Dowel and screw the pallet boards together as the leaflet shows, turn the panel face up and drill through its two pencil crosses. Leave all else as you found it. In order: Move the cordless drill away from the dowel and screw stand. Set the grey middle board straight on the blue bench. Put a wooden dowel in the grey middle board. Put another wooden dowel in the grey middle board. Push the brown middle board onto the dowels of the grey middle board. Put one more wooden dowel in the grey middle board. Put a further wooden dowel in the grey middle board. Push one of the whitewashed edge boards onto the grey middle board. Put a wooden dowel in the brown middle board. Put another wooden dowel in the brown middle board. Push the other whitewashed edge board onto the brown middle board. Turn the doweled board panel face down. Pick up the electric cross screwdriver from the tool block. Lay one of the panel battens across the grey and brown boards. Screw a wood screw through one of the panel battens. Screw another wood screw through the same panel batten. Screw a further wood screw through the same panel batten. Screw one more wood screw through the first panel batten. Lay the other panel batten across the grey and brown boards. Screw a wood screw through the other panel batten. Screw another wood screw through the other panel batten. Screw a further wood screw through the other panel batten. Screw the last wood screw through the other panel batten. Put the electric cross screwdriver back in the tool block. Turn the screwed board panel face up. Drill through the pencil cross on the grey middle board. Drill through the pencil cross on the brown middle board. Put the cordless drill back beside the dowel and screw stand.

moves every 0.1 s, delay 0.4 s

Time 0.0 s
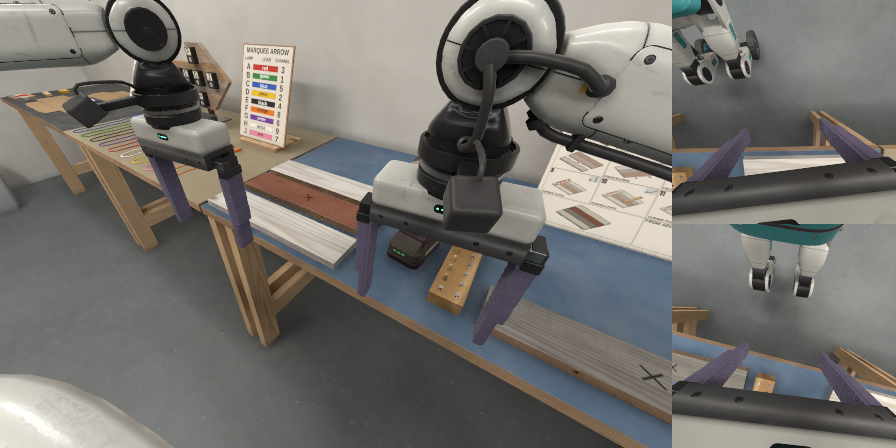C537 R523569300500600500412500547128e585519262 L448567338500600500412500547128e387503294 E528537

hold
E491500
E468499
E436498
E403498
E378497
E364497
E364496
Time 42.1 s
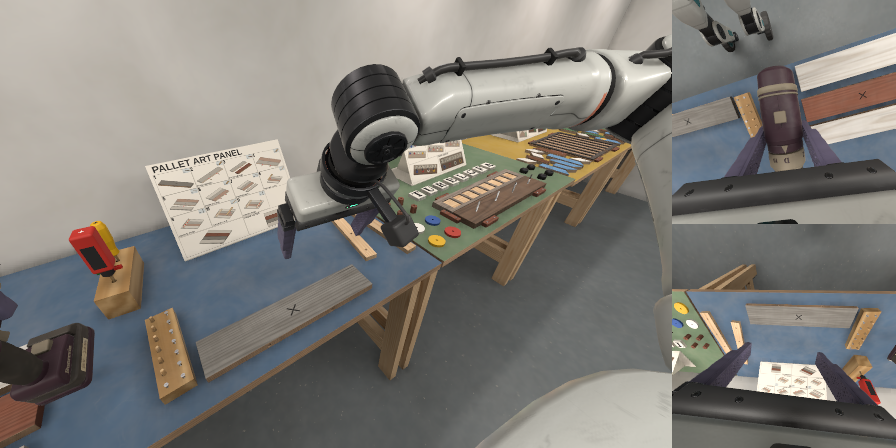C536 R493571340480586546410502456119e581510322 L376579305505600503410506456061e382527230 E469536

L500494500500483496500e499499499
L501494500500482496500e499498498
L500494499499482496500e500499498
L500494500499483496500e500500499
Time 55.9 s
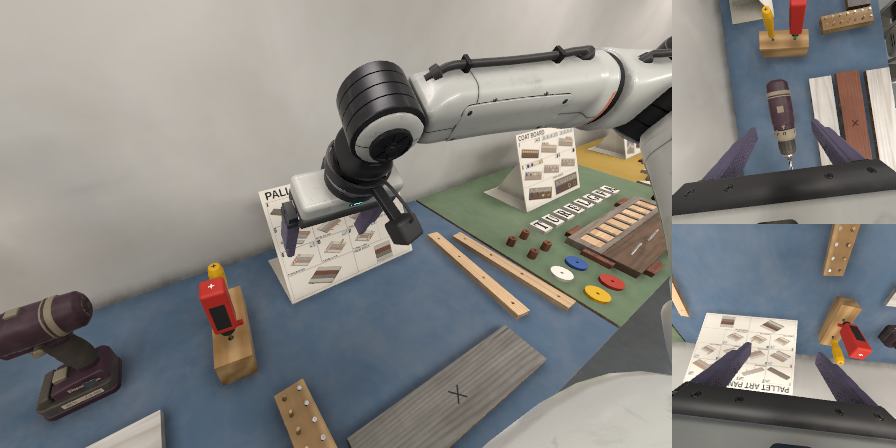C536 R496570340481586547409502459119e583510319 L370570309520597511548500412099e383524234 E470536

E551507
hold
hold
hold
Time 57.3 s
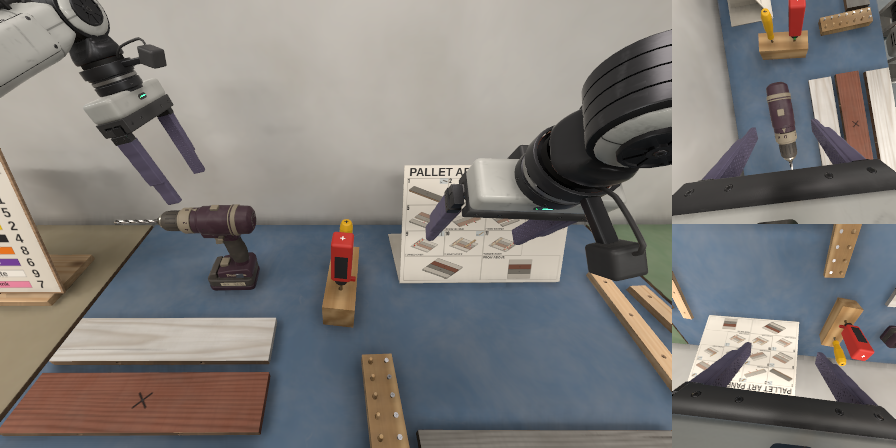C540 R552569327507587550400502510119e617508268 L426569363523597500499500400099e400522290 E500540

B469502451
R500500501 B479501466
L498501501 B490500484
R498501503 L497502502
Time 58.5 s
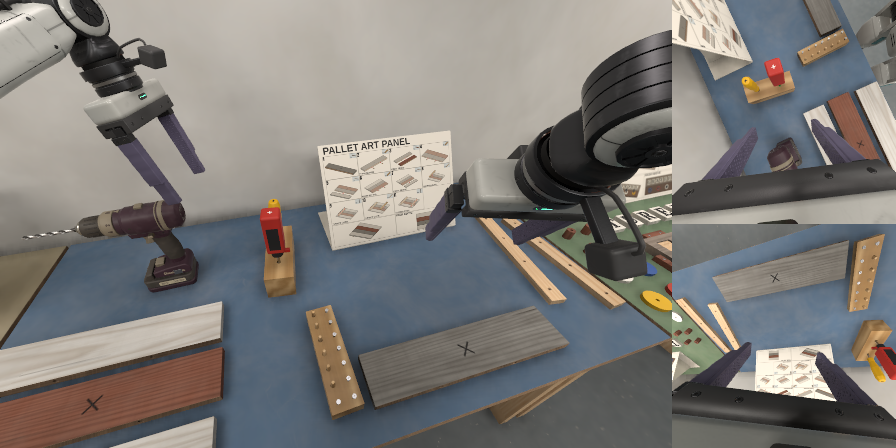C540 R551569327507586550400502510119e617508267 L426568363523597500499500400099e401522291 E500540

R500505499499492499509
R500510498498485498500
R501512498498483498500
R501511498498482498500
R500511497497482498500
R500511497497483498500
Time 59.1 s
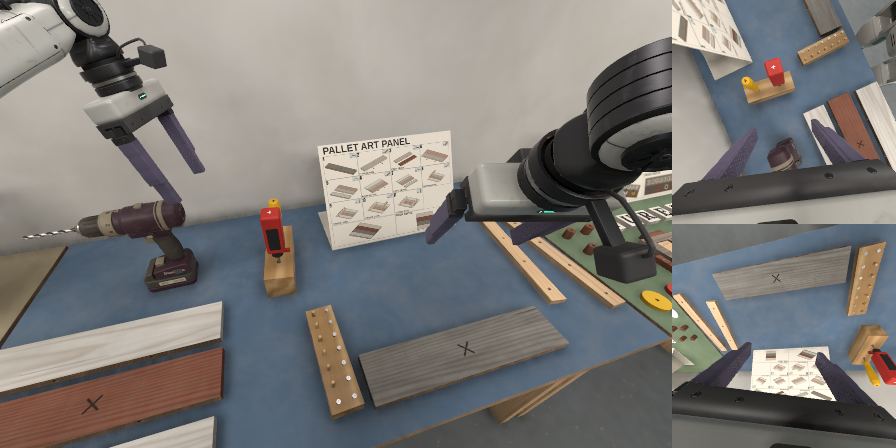C540 R552570327504587549400503501119e618509266 L427568363523597500499500400099e401522291 E500540

R500511497498483498500
R500512497498483498500
R500511497498482499500
R500511497497482499500e505505493
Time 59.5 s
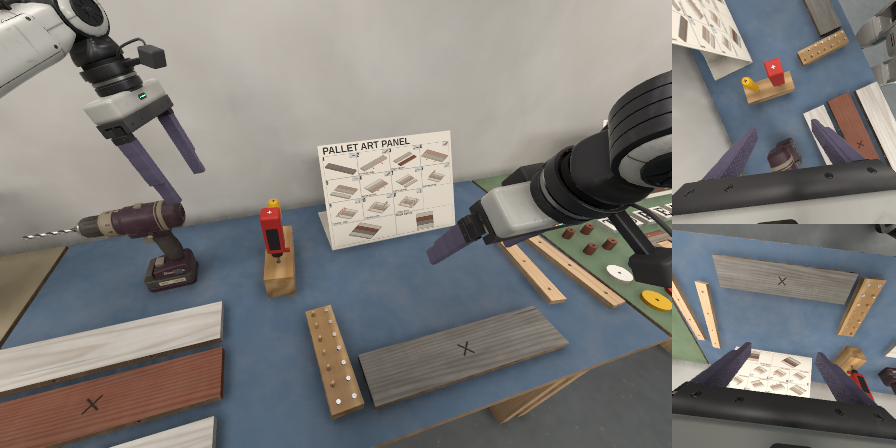C540 R552575326495588546403506477119e623515262 L426568363523597500499500400099e401522291 E500540

R501511497498483498500
R500510497498483498500
R500511496498483498500
R501511496498482498500
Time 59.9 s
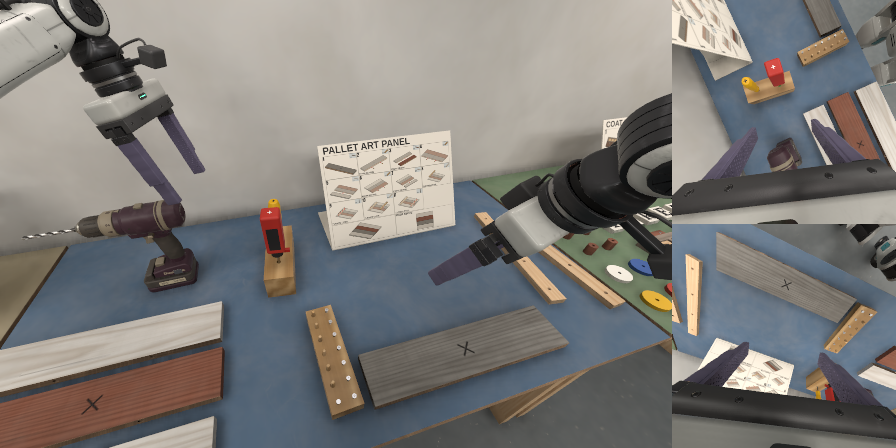C540 R552580325485590541413507452128e626520258 L426568363523597500499500400099e401522291 E500540

R501512496498482498500
R500512496498483498500
R501513495498483498500
R501515495498482498500
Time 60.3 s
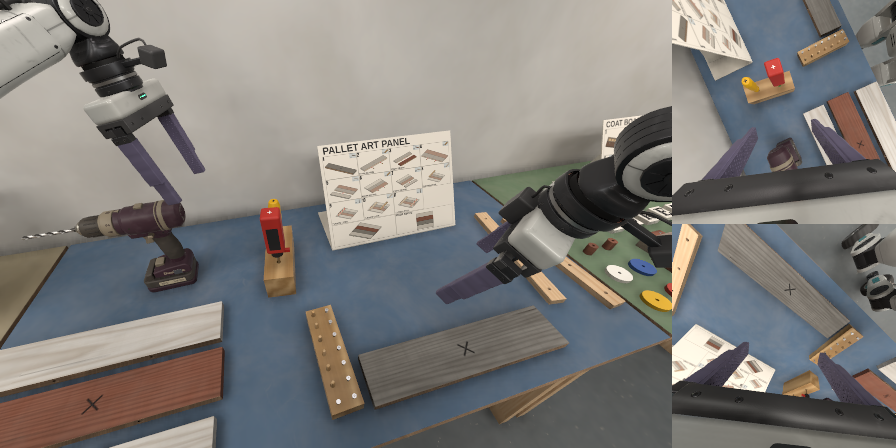C540 R552585323477592531431507428128e627522257 L426568363523597500499500400099e401522291 E500540

R502516494498482498500
R503517494498483498500
R504519494499483498500e498502504
R504520493499483498500
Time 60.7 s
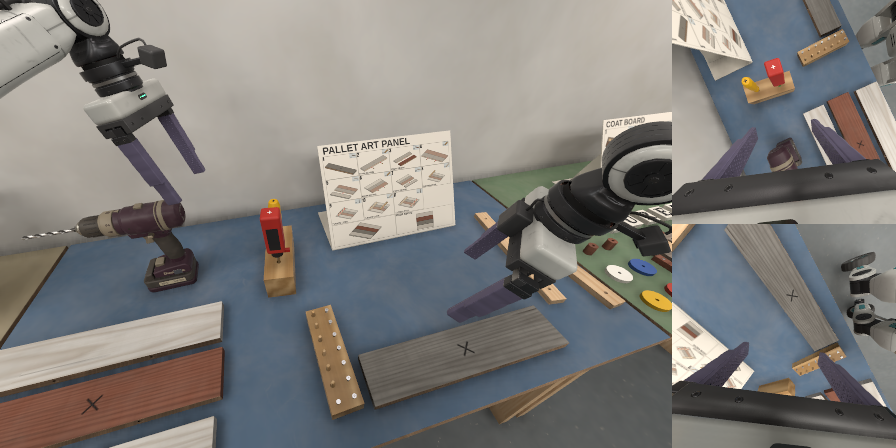C540 R552590321473594522451506413128e627524257 L427568363523597500499500400099e401522291 E500540

R505521493498482498500
R506523492498482498500
R505523492498483498500
R506523493499483498500
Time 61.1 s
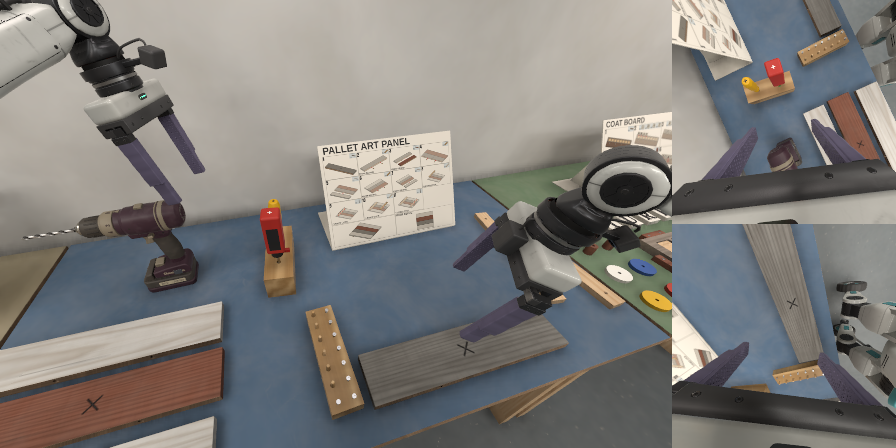C540 R553599318471595511480505402128e627527259 L427568363523597500499501400099e401522291 E500540

R507524493499482498500
R507522493499484498500
R504513495499490499500
R501504498
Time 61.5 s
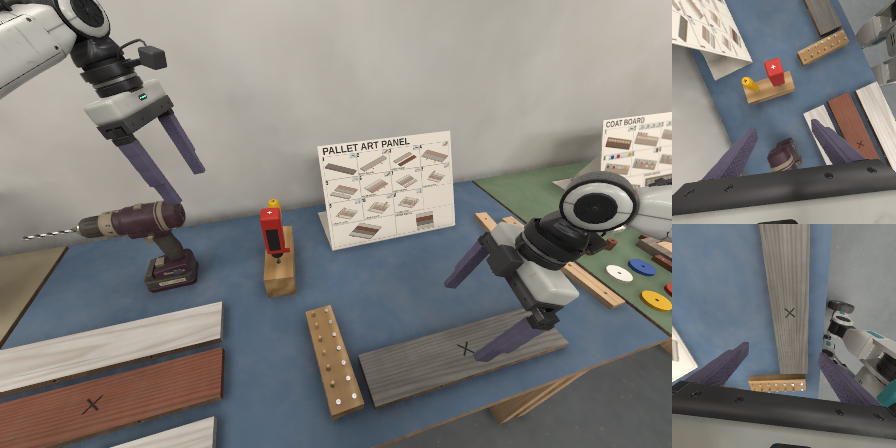C540 R556609315472596500507502400128e626529262 L426568363523597500499500400099e401522291 E500540

hold
R500500500
hold
hold
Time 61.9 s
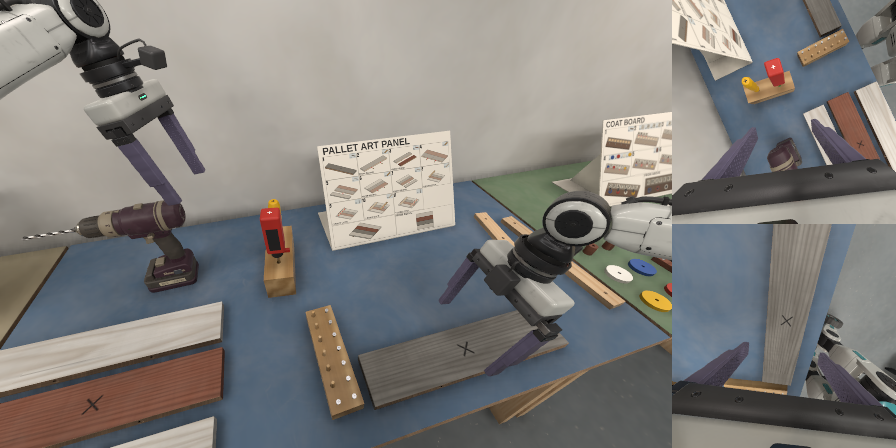C540 R558617312474596493526500404128e625532264 L426568363523597500499500400099e401522291 E500540

hold
R508517503500500500491e500502500
R516535506
R517538506500501499500
R513533504
R508527502
R504522502501500500500
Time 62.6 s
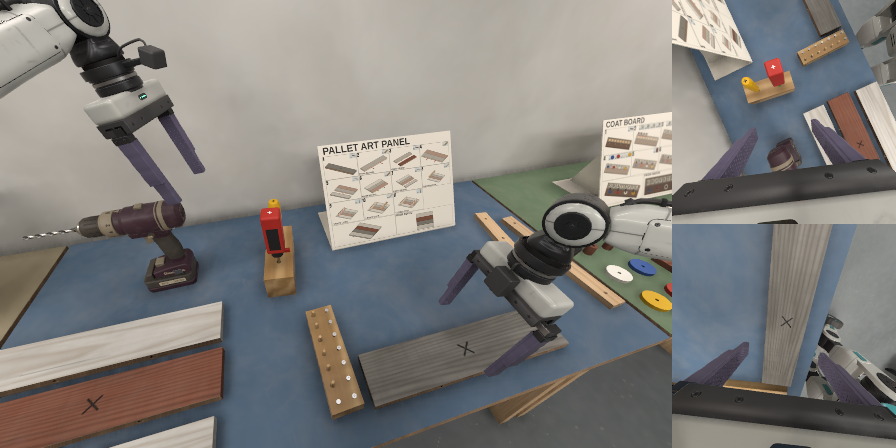C540 R558617313474596493526500404128e625533264 L427568363523597500499500400099e401523291 E500540

R502517501
R501513500
R500508500
hold
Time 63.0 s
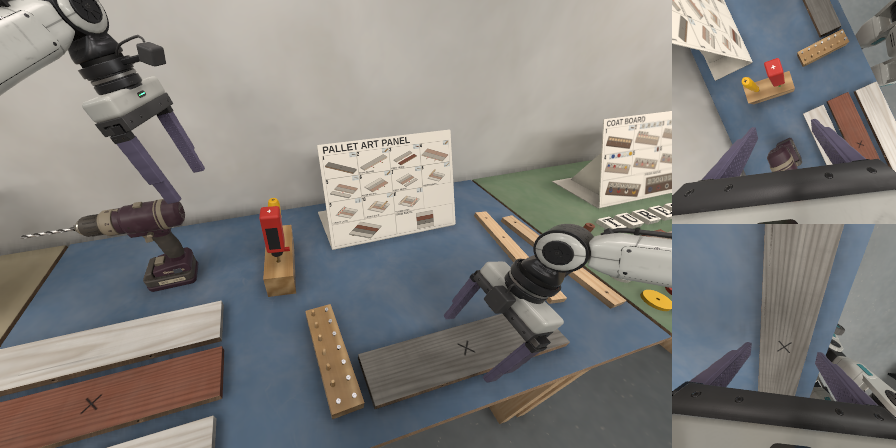C540 R565634315475597493526499403119e624537266 L427567363523597500499500400099e401522291 E500540

hold
R500499500500500500460
R500500500500500500460
R500500500500500500460
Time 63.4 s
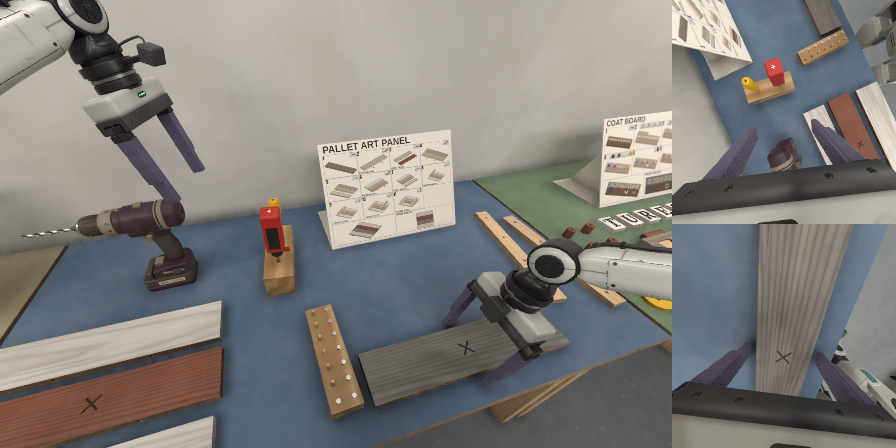C540 R566640315475597493526500403119e623540267 L427567363523597500499500400099e401522291 E500540

hold
R500500500500500500460
R500500500500500500460
R500500500500500500490
R500500500500500500490
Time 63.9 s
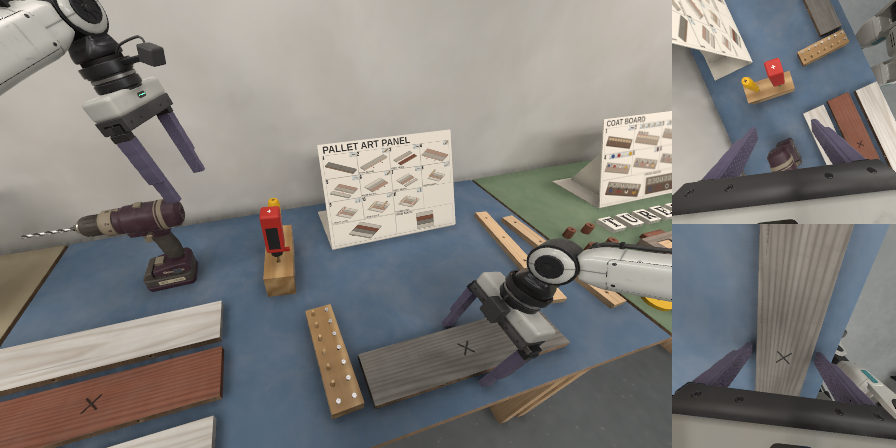C540 R566640315475597493526500403104e623540267 L426567363523597500499500400099e401522291 E500540

R500500500500500500490
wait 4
R500488500e501492499
R500478502
R498478511
R496486519
R496495529
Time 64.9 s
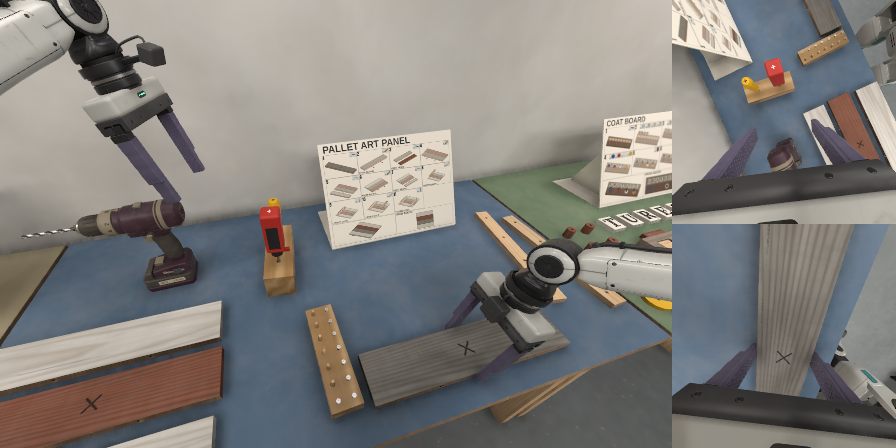C540 R566640315475597493526500403095e623540267 L426568363523597500499500400099e401522291 E500540

R495503533500499500500
R496509527501499500500
R498512517
R499511508
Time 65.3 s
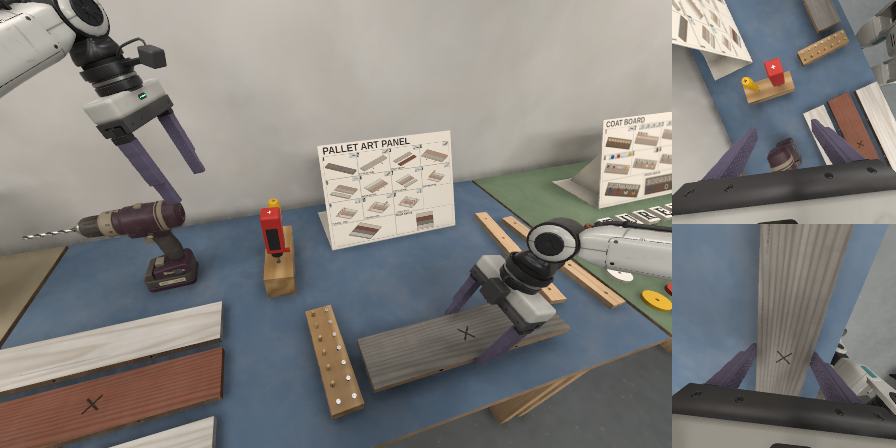C540 R565633319475597493526500403095e622537268 L426568363523597500499500400099e401522291 E500540

R500509502e497502503
R500506500e499500501
R500505500500500500514e498501502
R500503500
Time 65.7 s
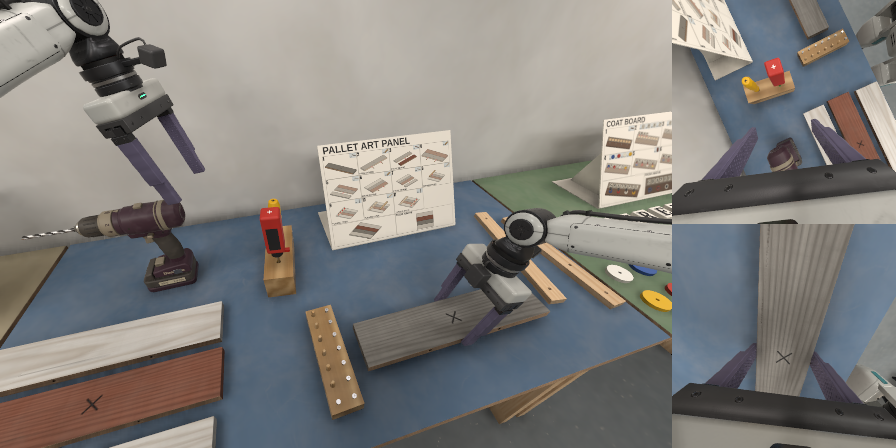C540 R563637330475597493527500404095e615540276 L426568363523597500499500400099e401522291 E500540

hold
hold
hold
hold
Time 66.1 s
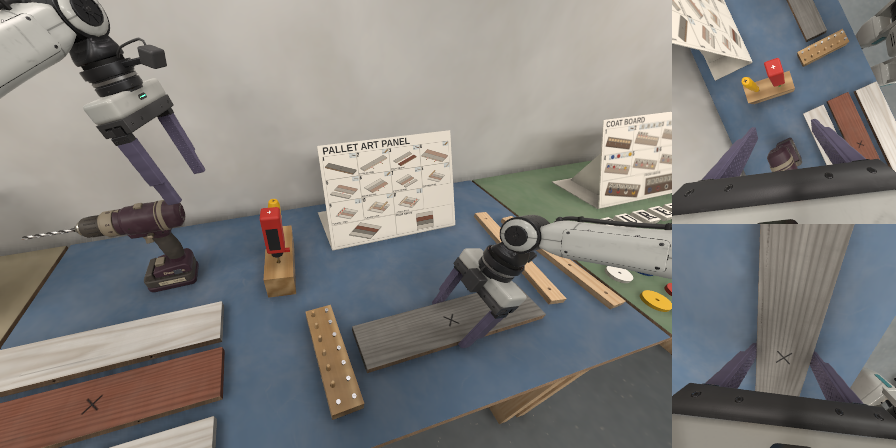C540 R563641331475597493527500404095e614542278 L427568363523597500499500400099e401523291 E500540

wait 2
R500487500 L501503494500500492460
R500475499500502500519 L502506488499501484460
R497475497500506499500 L499507484499501482460
R493483494499510499500 L500507483499501482500
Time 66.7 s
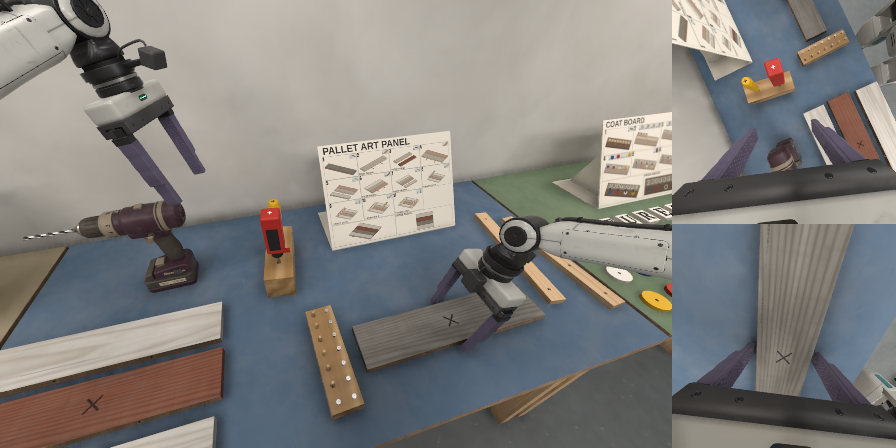C540 R563641331475597493527500404109e614542278 L426568363523597500499500400099e401523291 E500540

R492488493499514498500 L500507480499501482460
R491491492499517498500 L499507475498501481462
R489492490499518498500e503490496 L496508469498501481500
R489492490499518498500e502489497 L495509464499501481500
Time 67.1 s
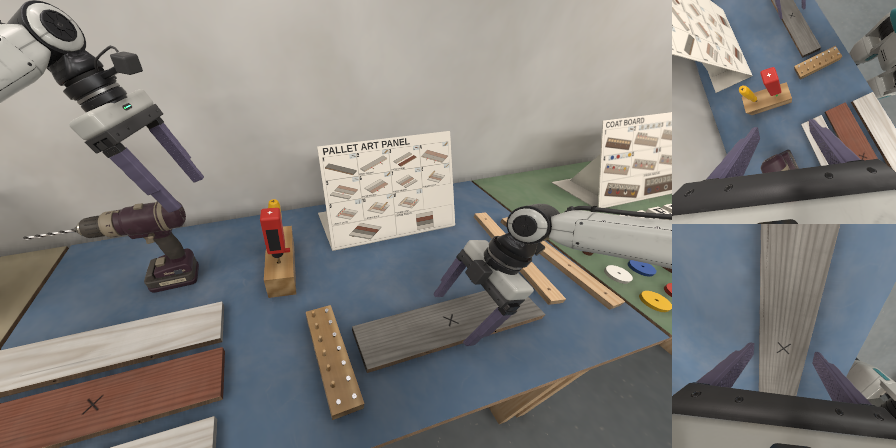C540 R563633331475597495523500403109e616538276 L427571358540592499498500400081e393528287 E500540

R489492490498518498500 L494509459499501482500e469517457
R489492490498518498500 L494509456499500482500
R489493489498518498500 L494511454499500481500
R489493489498518498500 L494511456500500482500
